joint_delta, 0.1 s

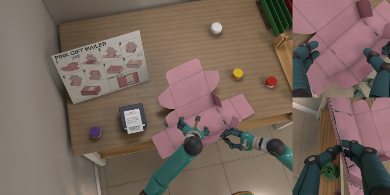R joints 12 35 -12 130 46 -64 33, 423 -132 863, 55 57 -61, 80 -13 59, 0, tips 0 -7 144, 12 6 146, -12 8 146. L joints 57 24 -31 110 39 -94 111, 515 5 947, 45 -35 -82, -63 -78 -2, 96, tips 0 57 146, 12 -56 147, -12 -56 147. Torso joints 470. Base. Camera 308 310 2146, 32 -12 -94, -35 -94 0

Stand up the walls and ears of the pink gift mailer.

R495478493514448485536500t500520489i500483492m500479489 L548425460420400468608501t500500500i500500500m500500500 B500500500
